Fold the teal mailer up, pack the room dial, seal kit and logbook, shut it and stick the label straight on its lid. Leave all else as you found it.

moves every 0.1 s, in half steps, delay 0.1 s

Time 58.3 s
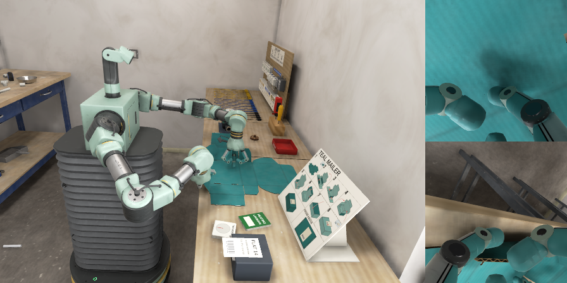C525 R497671509499582557499443582010t500500647i517510609m483509609e451636424 L538675560500600493499507600009t500500647i517491608m484491608e489621615

L497530502
L497536500t500502500
L497534500t500504502
hold
L496524498t500510507
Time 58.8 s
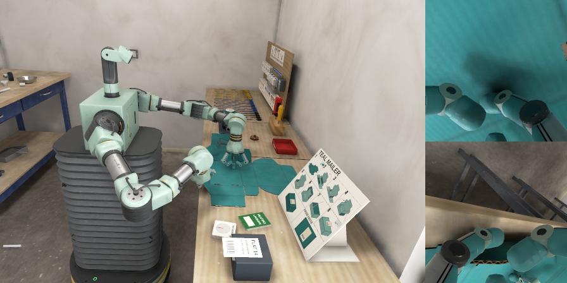C525 R497671509500582558499442582010t500500647i517510609m483509609e451636424 L538679561501600492498508600015t500491640i517491608m484491608e489624615

Lt500511508
Lt500513509
Lt500514509
Lt500516510
Lt500517511
R500496500 Lt500519512
Lt500520512
Lt500522512
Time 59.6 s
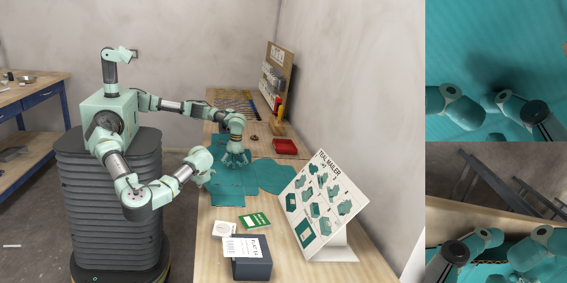C525 R497671509500582558499442582010t500500647i517510609m483509609e451636424 L538679560501600492499508600014t500492641i517491608m484491608e489624615

Lt500523513
Lt500524513
Lt500525513
hold
R510496497 Lt500526513
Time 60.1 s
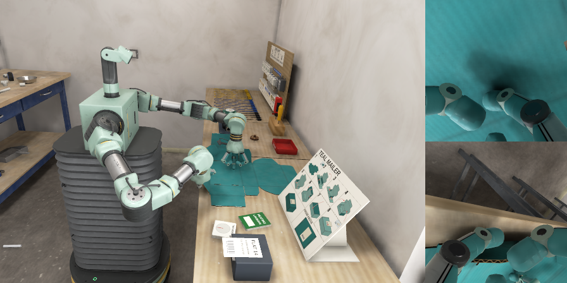C525 R497671509500582558499442582010t500500647i517510609m483509609e451636424 L538678560501600492499508600013t500494642i517491608m484491608e489624615

R530488487 Lt500527513
R548480487 Lt500528513
R558476497 Lt500529513
R559476516 Lt500530513
R557480532
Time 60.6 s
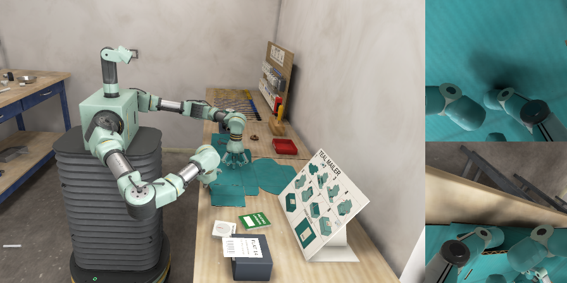C525 R504668507499582558499442582010t500500647i517510609m483509609e454634426 L538678559501600492499508600012t500496644i517491608m484491608e489623615

R552486543500494500500 Lt500531513
R544492552502486499500
R534500559506474501500 L496532508504500502500t500531512
R526506565508462501500 L496534508
R515514566512450503500
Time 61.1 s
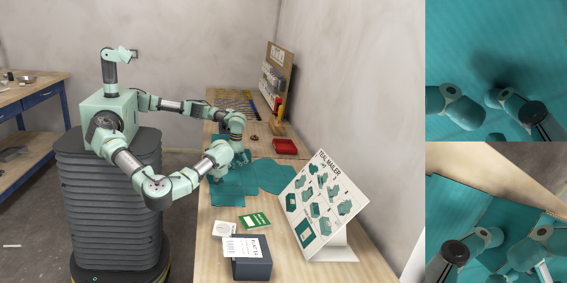C525 R514666516494581559491441580010t500500647i517510609m483509609e466634435 L538677559501600492499508600012t500496645i517491608m484491608e489623615

R505518566514442502500 Lt500532512
R490524563514440505500
R479528558514440505500
R483512530508466504500 Lt500533512
R503484488499506498500
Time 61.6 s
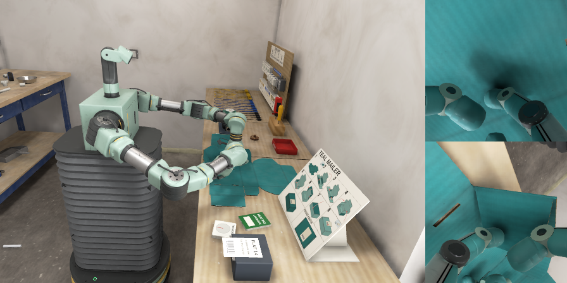C525 R512670529467574558463433564010t500500646i517510609m483509609e477634450 L538677559501600492499508600012t500496645i517491608m484491608e489623615

R514460439489548496500
R504454402482576493500 Lt500534512
R486464395481578494500
R473478410485566496500
R495494436490546500500
